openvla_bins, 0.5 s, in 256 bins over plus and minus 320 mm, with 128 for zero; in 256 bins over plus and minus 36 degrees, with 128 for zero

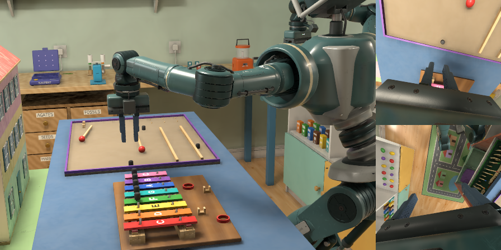R 413 -239 1898, 2 96 26, -74 19 -64, 110. L -161 34 1387, 1 96 27, 98 -6 18, 23. Base. Camera 505, -2 -96 -26

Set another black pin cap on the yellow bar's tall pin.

128 128 128 128 128 128 255 125 132 147 129 128 127 53 128 128 128
